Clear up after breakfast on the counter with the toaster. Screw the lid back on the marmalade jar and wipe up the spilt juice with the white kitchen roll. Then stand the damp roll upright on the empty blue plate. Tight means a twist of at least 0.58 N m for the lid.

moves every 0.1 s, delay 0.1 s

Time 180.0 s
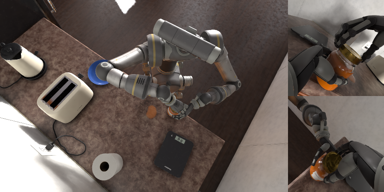C571 R547725313502600503594499466073t512497604i518582606m504582605r489581602l476582589e451680347 L547739312403518517518500598067t513499604i518420605m504419605r489420603l477423591e658760364

R500501500500451500500
R500501499500451500500t500501500
R500500500500454499500t500502500i500499500m500497500r500498500l501498501e524511476
R500500500500463499500t500505500i500496500m500495500r500496500l501496502
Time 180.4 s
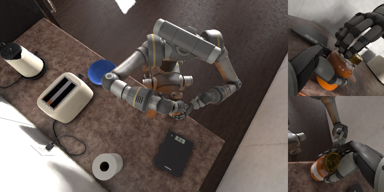C571 R546725312500600504594499535072t512497605i518581606m504582605r489581602l476582589e456689337 L547739312403518517518500598067t514499604i518420605m504419605r489420603l477423591e659759364

R500500500500474500500m500495500r500496500
R500500500499487500500t500504500i500496500m500495500r500495500l500496502
Rt500504500i500496500m500499500r500495500l500496501
Rt500504500r500495500l500496501
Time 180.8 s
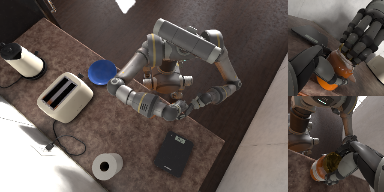C571 R546725313500600503577498563062t512502605i518577606m503577605r489576602l477577591e463692331 L547739312403518517518500598067t514499604i518420605m504419605r489420603l477423591e659759364

Rt500504500i500501500m500501500r500495500l500495500
R500500499t500504500r500495500l499498499
R500500499500503501500t501511500i500494500m500496500r500499500l499502499
R500501500500511501500t502528496i499483499m500490499r500497500
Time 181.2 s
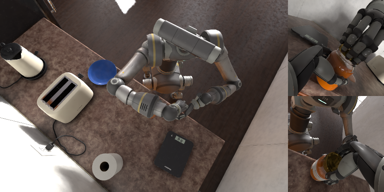C571 R546725312499600503578498563060t512505605i518578606m503578605r489571602l477570593e463692331 L547739312403518517518500598067t514499604i518420605m504419605r489420603l477423591e659759364

R500501500500520500500t504543488i499475498m500485499r501494499
R500501501500530500500t504544486i499475497m500485498r501493499e480498516
R500501500500539500500t504545484i499473496m501483497r501493499l500499500
R500501500500545500500r500493499l500498500
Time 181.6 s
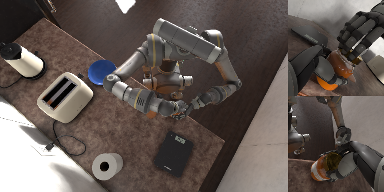C571 R546725313500600503595499532055t513508605i518575605m503576605r489571602l477573592e458690335 L547739312403518517518500598067t514499604i518420605m504419605r489420603l477423591e659759364

R501501500500547500500
R501501500500546500500t502544484e488484519
R501501500500543499500
R500501500500541499500
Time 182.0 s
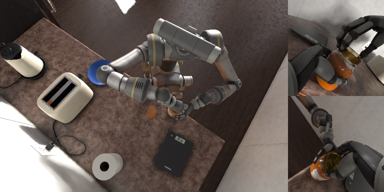C571 R547725313502600502594499465055t514509605i518575605m503576605r489570602l477571592e451684345 L547739312403518517518500598067t514499604i518420605m504419605r489420603l477423591e659759364

R500501499500539500500
R501501499500539500500 Lt501453489i499529498r501507500l500503501
R501501499500539500500
R500501498500537500500t502545485m500483498r501493500
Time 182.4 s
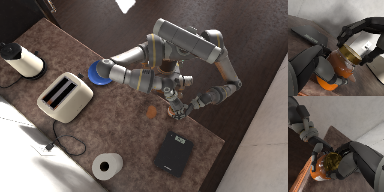C571 R547725313503600501560499420055t512508604i519575605m504576605r489571602l477571592e453674348 L547739312403518518518500598067t514499604i518420605m504420605r490420602l477423591e659759363

R499501498500534500500
R499501498500530500500e522483492
R499501498500525500500t510545485i497476497r501492499
R499501498500520500500
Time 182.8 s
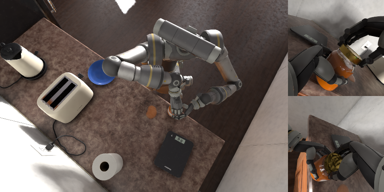C571 R548725313504600499519499402054t504508604i520573605m505576605r490573602l477571592e463665345 L547739312403518518519500598066t514499604i518420605m504420606r490420602l477423591e659758363

R498501499500515500500t516546485r500492499
Rt519546485
R497501499501505501500t522547485 Lt499453489l499503501
Rt523547484m497483497
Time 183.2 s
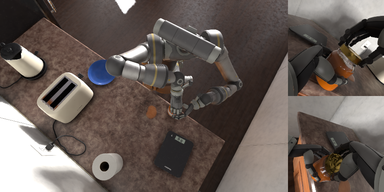C571 R548725313504600498505498400054t500508603i521572605m506576605r490574602l477571592e467661344 L547739313404517520520500598066t514499604i518420605m504420606r490420602l477423591e659758363

Rt524547483
R500500500500500500500 L500500500500500500500
Rt524548483i495478497
hold
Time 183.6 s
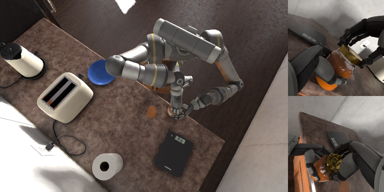C571 R548725313504600498508498400054t504507604i521572605m505576605r490573602l477571592e467661344 L547739313404517523523499597066t512499604i518420605m504420606r490420602l477422591e660756362

L501500500
hold
hold
R500500500500500500500i495476496m497483497r499492500 L500500500500500500500
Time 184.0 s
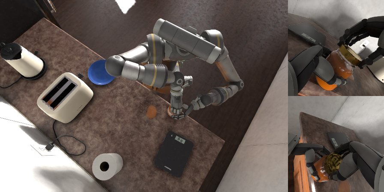C571 R548725313504600498508498400055t505507604i520572606m505576605r490573602l477571592e467662344 L547739313404517523523499597066t511498604i517420605m504419606r490420602l477422591e660756361

Lt503453489
hold
Rt520548482m498485498
hold
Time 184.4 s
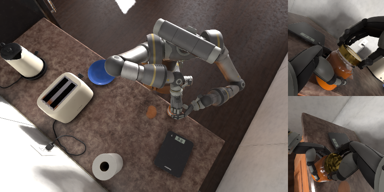C571 R548725313504600498511498401055t507507604i518573605m503576605r489571602l477571592e466662344 L547739313405517525526499597066t511498604i517420605m504419606r490420602l477422591e661754360

R499500499500504500500t514531494i497486499m499491499r500496500 L501500500500496500500t502471497i500518500m500510499r500505500l500502501
R498500498501504500500t502505500i499498500m500498500r500499500 L502501499499494500500t500495500i500503500m500502500r500501500l500501500
R498501497501500500500t500499500i500501500m500501500r500501500 L503501499499493500500t500501500i500499500m500499500r500499500l500499500
R498501498500494500500l500501500
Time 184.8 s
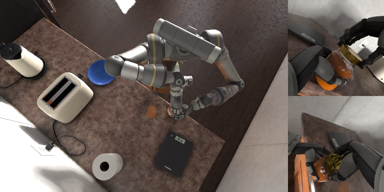C571 R548725313504600499511498401057t505505604i519573605m504576605r489572602l477571592e466662344 L547739313404517523523500597068t512499604i518418605m503418606r490419602l477422590e660755361

R498501499500493501500t502501500i499501500m500501500r500501500l500502500 L501501499500498499500t498500500i500500501m500499500r500499500l500498499
R499500500500496501500t501501500i499501500m500502500r500502500l500502500 Lt499500500i500499500m500499500r500498500
R500498500t500498499i499504500m500504500r500505500l501502500 L505500498500499500500t498503500i500497500m500496500r500496500l499495498
R500492500500501500500t502495500i499509500m500507500r500508500l501504499 L514498497t500509499i500493499m500494500r500492500l499493497
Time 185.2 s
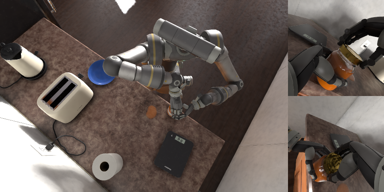C571 R547725312503600499519498402061t508503604i519575605m503578605r489573602l476573592e464664345 L547739312404518521521499598072t512502604i518417605m503417606r490417602l477422591e660756362

R498483499500503499500t504497500i499507499m500504500r501504500l501502500 L524495495t501511499r500494500
R496472496500505498500t504500501i499501500m500501500r501500500l500501500 L531494494t502507499i500497499m500496499r500496500l500494497
R488466489500506497500t503503501i500497500m500498500r501497500l500501500e487499513 L530494494500499499500t501502500
R475467477501507495500t502504501i500496500m500497500r500497500 L520496496
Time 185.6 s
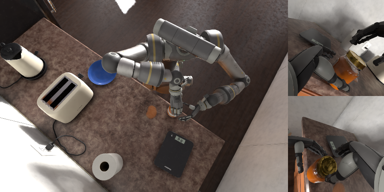C571 R546716311505600499514498401069t511500604i518581605m503582605r489578602l477576591e463661348 L558737310404518520520500598081t512512603i518411604m503411605r490410602l477414587e668749365

R462471465500508494500i500496500m500497500 L511497498l500499499
R456475459499509495500i500497500m500497500 L507498499500500499500
R455479459499509496500i500497500m500497500r500499500 L506497500500499499500
R453482458499509496500m500497500e483517507 L505497500500499499500
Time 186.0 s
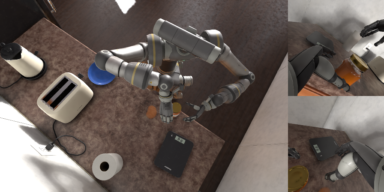C571 R530704296513599497501497400062t512504605i518577605m503579605r489576602l477576591e453666355 L563736309404519519519499598081t513511603i518411604m503410605r489410602l477414587e673744368

R452484457499509496500m500497500 L504498500
R452487458498509496500i500499500 L503499500500500499500
R452488459497510497500m500498500 L504498500
R451489458497511497500 L504497500
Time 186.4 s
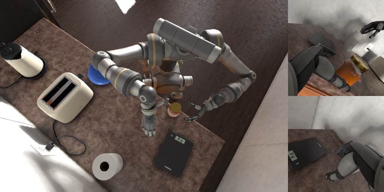C571 R509697278518598493488496401059t513504605i518575605m503575605r489575602l477576591e447672357 L565735309404520518518499598081t513511603i518411604m503410605r489410602l477415587e674742369

R451489458497512497500 L503498500500499499500
R451490459496512498500e503505491 L503498500
R451490459495513498500 L504498500
R451492459495514498500 L504497500501500499500
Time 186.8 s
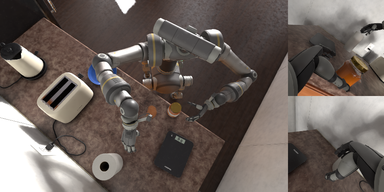C571 R488692259521597485470492405058t513504605i518575605m503575605r489575602l477576591e447674355 L567734309404521517517499598081t513511603i518411604m503410605r489410602l477415587e675741370

R451492460495515498500 L504497500
R450492460495516499500 L504497500500499499500
R451493461494517499500 L504498500
R453493463494517500500 L505498500
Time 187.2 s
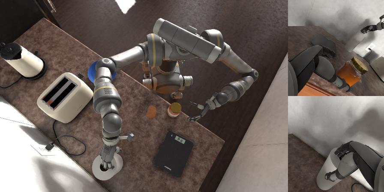C571 R466689242519595474449487415058t513504605i518575605m503575605r489575602l477576591e452674349 L568733309404522517516498599081t513511603i518411604m503410605r489410602l477415587e676739371

R458493467494516500500 L504498500500500499500
R468494474495514500500 L504498500
R479496483496510501500
R491497492 L501499500
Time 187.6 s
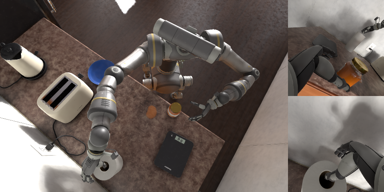C571 R449686229513593464432482429058t513504605i518575605m503575605r489575602l477576591e463674338 L570732309404523516516498599081t513511603i518411604m503410605r489410602l477415587e677738372

L500499500500499500500
hold
hold
hold
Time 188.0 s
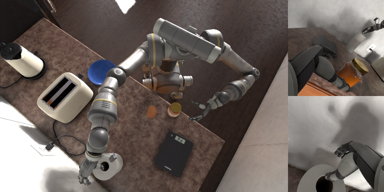C571 R448686228511592463431480431058t513504605i518575605m503575605r489575602l477576591e466675336 L570732309404523516515498599081t513511603i518411604m503410605r489410602l477415587e678738372

R500509501
R501519502500499500500i500498500m500498500r500499500l500498500
R501524502t500504500i500495500m500495500r500495500l500495501
R501524502500499500500i500495500m500495500l500494500
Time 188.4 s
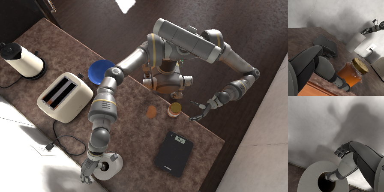C571 R448691228511592463431480430057t513504605i518574605m503574605r489575602l477575592e463676337 L570732309404523516515498599081t513511603i518411604m503410605r489410602l477415587e678738372

R501520502499499500500t500504500i500495500m500495500r500495500l500495500
R500515501t500504500i500495500m500495500r500495500l500496500 L500500500
R500511500500499500500t500504500i500495500m500495500r500495500l500495500
R500509500t500504500i500495500m500495500r500495500l500495500
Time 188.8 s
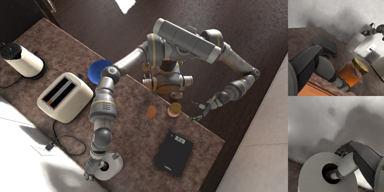C571 R448699229512592462432479430046t513509605i518567605m504567605r489568602l477568592e458679340 L570732309404523516515498599081t513511603i518411604m503410605r489410602l477415587e678738372

R500505500t500504500i500495500m500495500r500495500l500496500
Rt500504500i500495500m500495500r500495500l500495500
R500500500t500504500i500495500m500495500r500494500l500495500
Rt500505500i500495500m500495500r500494500
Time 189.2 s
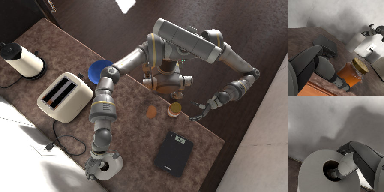C571 R448701229512592462432480429035t513513605i517561605m504561605r489562602l477562592e457679340 L570732309404523516515498599081t513511603i518411604m503410605r489410602l477415587e678738372

Rt500505500i500495500m500495500r500494500l500495500
Rt500505499i500498499m500499499r500495500
Rt501517496i500493498m500497498
R501499501t502527492i500488497m500494498
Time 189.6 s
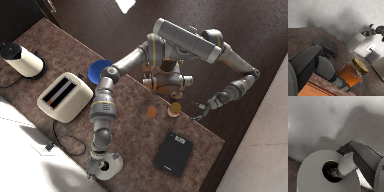C571 R448701229512592462433480429031t513515605i518558605m504559605r489555602l477557592e457679340 L570732309404523516515498599081t513511603i518411604m503410605r489410602l477415587e678738372

R503492505500495500500t503529491i499485496m500492498
R507485511500490500500t503528490i499483495m500490497r500495498l500499500
R516482523500487500500t503528491i499482495m500489497r501494498l500497500
R525485534500486500500t503528490e473501530
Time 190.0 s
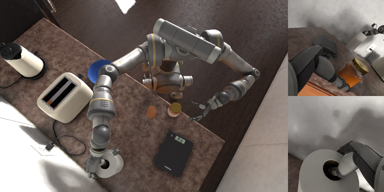C571 R451697232515592464440479423026t513519604i517558605m503558605r489554602l477556592e455679343 L570732309404523516515498599081t513511603i518411604m503410605r489410602l477415587e678738372

R530490541500487500500r500497499
R531495542500489499500
R532496543500491499500
R531498545501493500500
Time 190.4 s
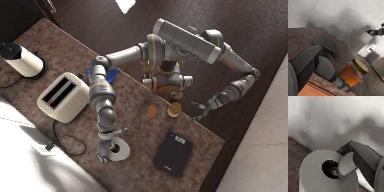C571 R464693249521592466454479414025t513519604i517556605m503556605r489552602l477553592e444680356 L570732309404523516515498599081t513511603i518411604m503410605r489410602l477415587e678738372

R531500545501494500500
R531501544501495499500
R531501544501496499500
R531501544501496500500t501528490
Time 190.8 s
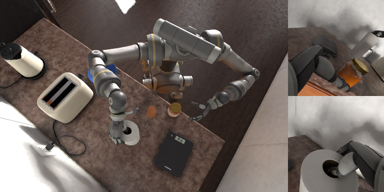C571 R478693269524592468462479410024t513519604i517556605m503556605r489552601l477553592e437683367 L570732309404523516516498599081t513511603i518411604m503410605r489410602l477415587e678738372

R531501544
R531502544501498500500e494508510
R531502544
R530503543
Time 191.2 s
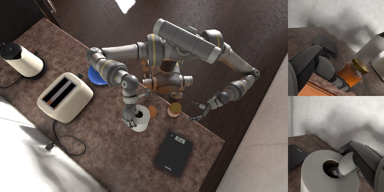C571 R491694288525592470465479409024t512519604i517555605m503556605r489552602l477553592e433687373 L570732309404523516515498599081t513511603i518411604m503410605r489410602l477415587e678738372

R528502541
R524502537
R520503531500501499500
R517503525
